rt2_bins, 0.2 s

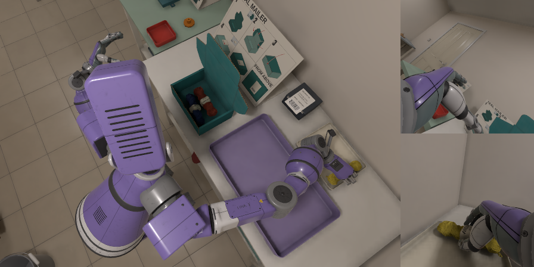R 722 -451 34, 43 -39 -81, -13 -92 38, 36, tips 16 21 124, 21 70 125, 4 73 125, -13 71 122. L 288 492 214, 86 -51 2, -48 -81 -33, 96, tips 15 12 123, 21 -106 124, 4 -106 125, -13 -107 122. Base. Camera 141 -205 1004, 21 25 -95, 78 -62 0

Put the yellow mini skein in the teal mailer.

0 125 132 142 130 130 139 205 128 130 128 128 126 128 128 126 128 128 128 128 128 128 128 128 128 128 0 128 128 128 128 128 128 128 128 128 128 128 128 128 128 128
